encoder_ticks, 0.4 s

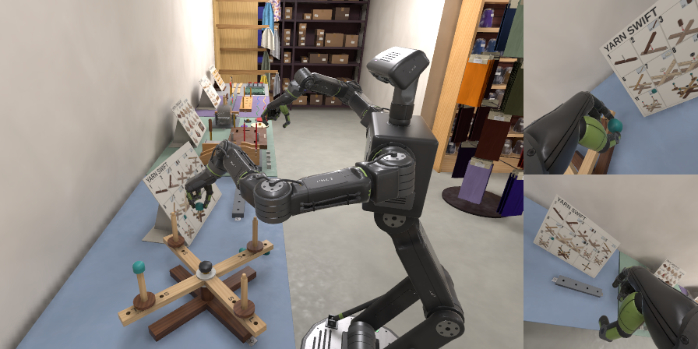R joints 115 65 -89 117 -99 83 -128, 462 -265 375, 1 1 -100, 100 0 1, 39, tips 15 10 115, 15 84 115, 6 43 74, -10 41 66, -21 39 60. L joints 82 32 -80 85 48 -80 69, 621 161 207, 0 0 -100, -97 -26 0, 12, tips 15 -28 124, 15 -66 125, 7 -44 63, -10 -42 56, -22 -42 51. Torso joints 461. Base. Camera 170 1056 772, 23 -88 -42, -97 -26 1
3361,2792,1030,3381,922,2987,597,39,15,10,115,15,84,115,6,43,74,-10,41,66,-21,39,60,2977,2406,1135,3013,2592,1134,2833,12,15,-28,124,15,-66,125,7,-44,63,-10,-42,56,-22,-42,51,461,0,0,2048

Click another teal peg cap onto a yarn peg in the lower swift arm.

3360,2792,1030,3381,921,2987,597,39,15,11,114,15,84,115,6,43,75,-10,41,66,-21,39,60,3036,2463,1180,2911,2670,1158,2661,0,16,-40,121,17,-54,122,7,-44,63,-10,-42,57,-21,-42,51,461,0,0,2048
